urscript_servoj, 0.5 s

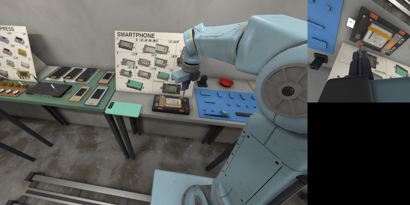R joints -12 7 4 100 -27 88 134, 451 109 100, -1 -1 -100, -60 80 0, 7. Torso joints 258. Base. Head 8 46. Camera 20 196 427, 69 10 -72, 14 -99 0
servoj([-0.2071, 0.1212, 0.0783, 1.7384, -0.4711, 1.5418, 2.3388])
rq_move(230)
set_torso([0.258])
set_base([0.000, 0.000, 0.0000])
set_head([0.1406, 0.8022])

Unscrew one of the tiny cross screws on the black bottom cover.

servoj([-0.1763, 0.1269, 0.1177, 1.7514, -0.4685, 1.5142, 1.8365])
rq_move(255)
